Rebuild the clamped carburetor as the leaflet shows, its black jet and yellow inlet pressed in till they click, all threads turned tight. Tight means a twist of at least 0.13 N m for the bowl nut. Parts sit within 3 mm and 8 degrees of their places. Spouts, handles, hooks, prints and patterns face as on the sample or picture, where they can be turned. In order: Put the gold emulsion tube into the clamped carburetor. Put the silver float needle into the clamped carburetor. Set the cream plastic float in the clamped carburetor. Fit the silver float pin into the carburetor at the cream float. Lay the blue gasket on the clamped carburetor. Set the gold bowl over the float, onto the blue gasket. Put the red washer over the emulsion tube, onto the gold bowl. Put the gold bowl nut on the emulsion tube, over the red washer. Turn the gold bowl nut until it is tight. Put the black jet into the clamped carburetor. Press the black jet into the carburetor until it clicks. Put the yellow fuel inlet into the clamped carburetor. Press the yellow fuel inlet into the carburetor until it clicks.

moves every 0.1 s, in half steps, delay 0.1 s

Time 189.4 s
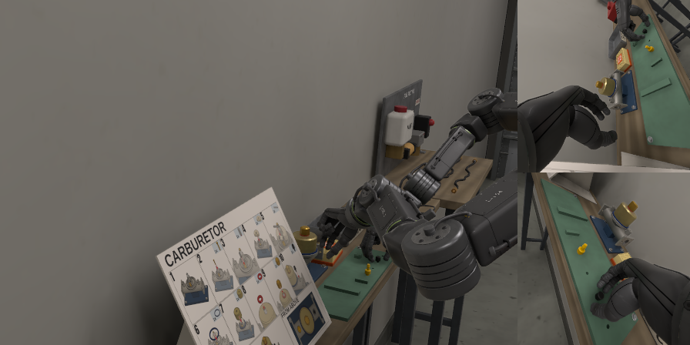C516 R583663651500600500402500483023t513521604i520557605m505557605r492534555l482533550e655577693 L544635588455589507513514402026t512480604i520441605m505441605r492466555l482467550e573597487

Rt500504500i500496500m500496500
Rt500503500i500496500m500496500
Rt500503500i500495500m500496500
Rt500503500i500495500m500496500
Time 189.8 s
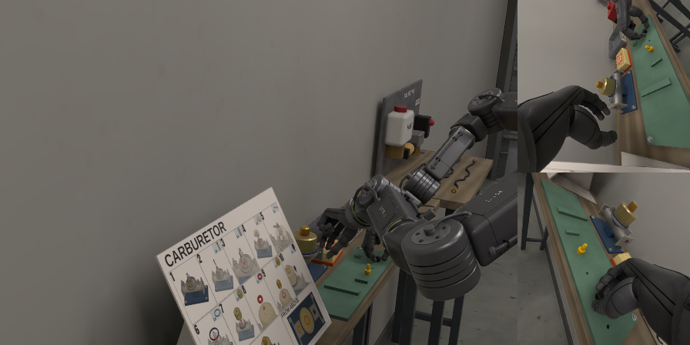C516 R583663651500600500402500483013t513526604i520552605m505551605r492534555l482533550e655577693 L544635588455589507513514402026t512480604i520441605m505441605r492466555l482467550e573597487

Rt500504500i500495500m500496500
Ri500495500m500496500
Rt500499500i500495500m500501500
Rt500503499i499499499m500499499
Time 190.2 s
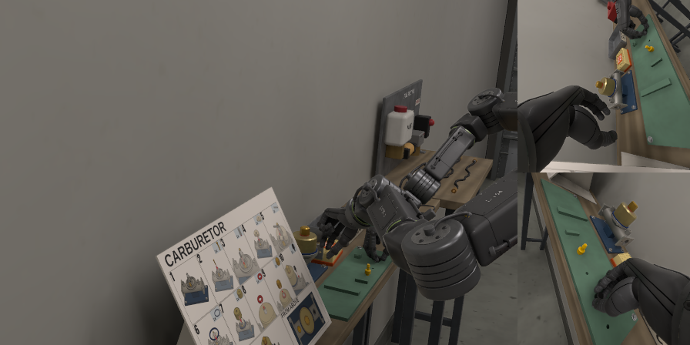C516 R583663651500600500402500483007t513527605i520547606m505547606r492534555l482533550e655577693 L544635588455589507513514402026t512480604i520441605m505441605r492466555l482467550e573597487

Rt501507498i499498499m500497499r500500498l501500499
Rt501506498i499500499m500498499l500500498
Rt500505499i500498499m500498499r500500498l500500498
Rt500504499r500500498l500500498
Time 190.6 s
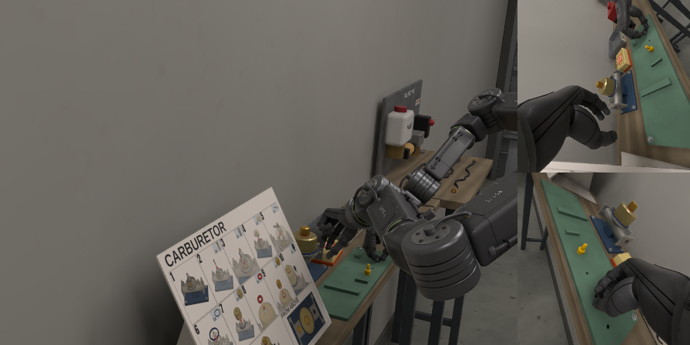C516 R583663651500600500402500483006t513529604i520547605m505548605r492534553l482533548e655577693 L544635588455589507513514402026t512480604i520441605m505441605r492466555l482467550e573597487

hold
Rr500501499
hold
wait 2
R501496498
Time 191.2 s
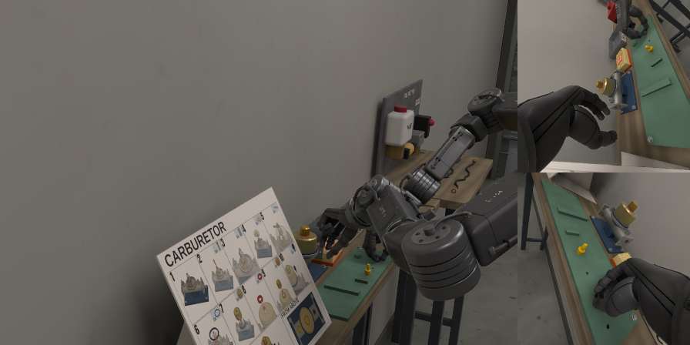C516 R583663651500600500402500483006t513528604i520547605m505548605r492534552l482533547e655577693 L544635588455589507513514402026t512480604i520441605m505441605r492466555l482467550e573597487

R501488498
R501480498m500497499r500500499l500501499
R496468499499504502500
R488454497499508502500t501505499
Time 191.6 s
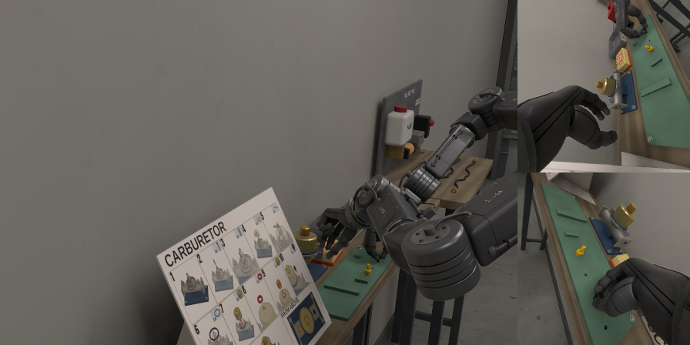C516 R583661651500600500401500483006t513528604i520547605m506548605r492534551l482534546e655575693 L544635588455589507513514402026t512480604i520441605m505441605r492466555l482467550e573597487

R469440491500512500500
R449434483500516500500e455466489
R426436476500518500500i499497499r500501499e435464481
R407446470500520500500
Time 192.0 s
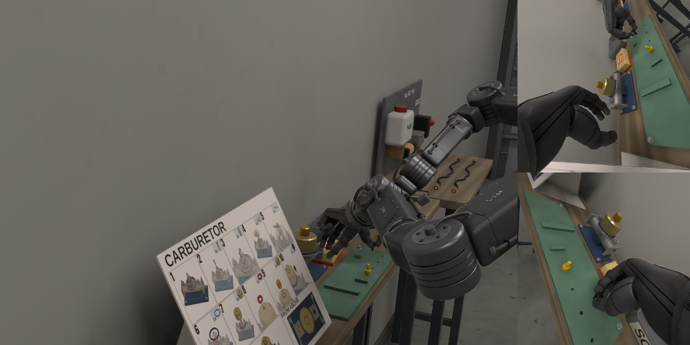C516 R576651649500600500400500491006t513529604i520547605m506548605r492535551l482534546e650570692 L544635588455589507513514402026t512480604i520441605m505441605r492466555l482467550e573597487

R391456468500522500500
R384466464500522500500
R385474464502522501500
R391478466502522501500
